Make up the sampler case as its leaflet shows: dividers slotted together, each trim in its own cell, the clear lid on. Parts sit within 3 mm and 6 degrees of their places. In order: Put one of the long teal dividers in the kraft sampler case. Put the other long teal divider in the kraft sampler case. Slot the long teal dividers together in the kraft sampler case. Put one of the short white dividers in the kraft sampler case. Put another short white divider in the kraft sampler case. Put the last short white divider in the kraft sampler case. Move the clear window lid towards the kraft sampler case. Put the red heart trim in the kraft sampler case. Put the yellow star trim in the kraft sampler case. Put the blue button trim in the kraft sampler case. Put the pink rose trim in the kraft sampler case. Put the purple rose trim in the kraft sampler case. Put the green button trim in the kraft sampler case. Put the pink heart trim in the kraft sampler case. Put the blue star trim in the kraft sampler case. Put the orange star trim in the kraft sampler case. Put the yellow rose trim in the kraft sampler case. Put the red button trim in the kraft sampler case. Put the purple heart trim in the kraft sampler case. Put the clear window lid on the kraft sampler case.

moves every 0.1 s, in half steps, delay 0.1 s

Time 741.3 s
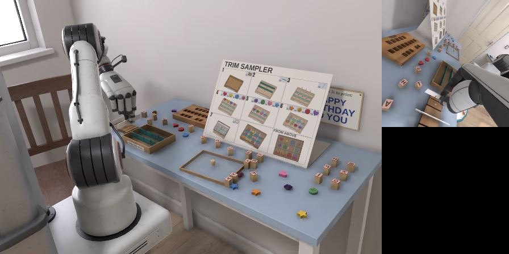C526 R426642572500600500567500426000t522557676i524575678m509562593r486558583l470558575e421551495

R533492463496502498500
R544496451496502498500m500501497r500502498l500501498
R554498436495502497500
R563498427492502498500
R567496424490502497500m500501499r499502499
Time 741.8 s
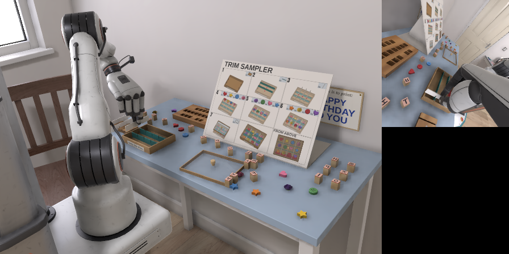C526 R439641557501600497566497425000t522557676i524575678m509563589r486560580l469559572e427541486

R563496427490502497500
R555496434490500497500
R546498447489500494500
R530502464489500494500
R518510478
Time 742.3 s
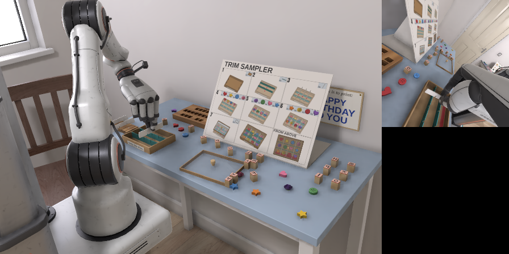C526 R453641542503599489565490425000t522557676i524575678m509564589r485561579l469559572e432535478

R510506489496500498500
R503502495
hold
hold
R501498498498502499500
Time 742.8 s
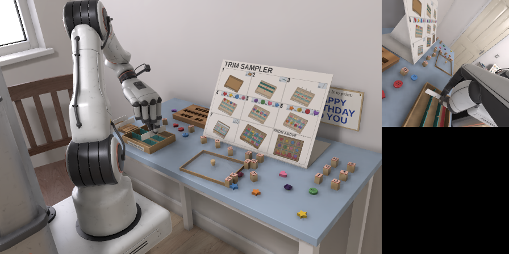C526 R454642540504599487565488425000t522557676i524575678m509564589r485561579l469559572e432535479

R500502500
R501508503497502501500
R499510502497502501500
R500508500
R501506498
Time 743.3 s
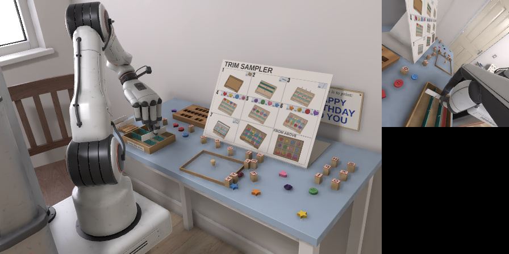C526 R454644541504599485564486424000t522557676i524575678m509564589r485561579l469559572e432537481

R502506496
hold
R503500499
R501502498504500497500
R499504497507500495500
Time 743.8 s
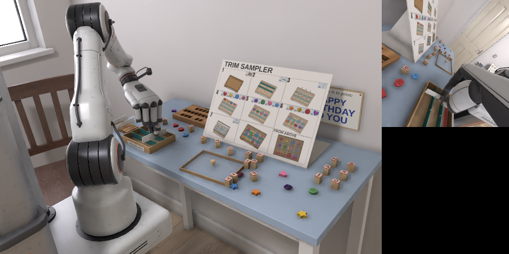C526 R454646541504599486564486424000t522557676i524575678m509564589r485561579l469559572e432537482

R497504496508500493500t502509498
R497506496505500494500
R498508495504500497500
R502508496503498499500
R501506498
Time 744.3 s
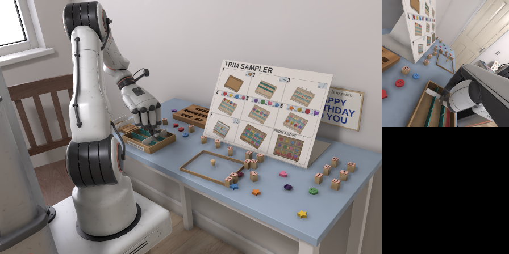C526 R454648541509599491564487424000t522557677i524576678m509564589r485561579l469559572e431536480

R498504499
R500502500500502500500
R502500496500504500500
R502502496
R501502498
